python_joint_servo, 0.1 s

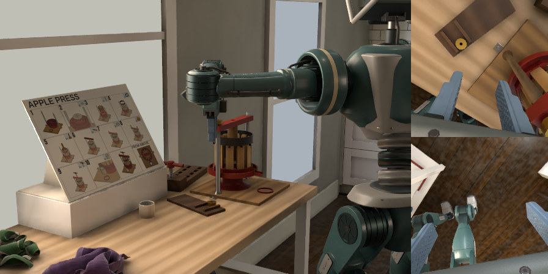R joints 131 68 -124 122 -75 86 -131, 370 -295 275, 1 1 -100, 0 -100 -1, 110. L joints 83 90 -80 118 -88 93 91, 341 415 225, -1 0 -100, 89 -46 -1, 42. Torso joints 423. Base. Camera -1296 1006 601, 92 -32 -21, -33 -94 0
right.servo_j([2.289, 1.181, -2.170, 2.123, -1.313, 1.497, -2.288])
right.gripper.move(0.110)
left.servo_j([1.451, 1.574, -1.400, 2.066, -1.544, 1.621, 1.591])
left.gripper.move(0.042)
torso.move(0.423)
base.move(0.000, 0.000, 0.000)

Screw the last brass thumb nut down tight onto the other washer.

left.servo_j([1.342, 1.619, -1.479, 2.082, -1.628, 1.452, 1.386])
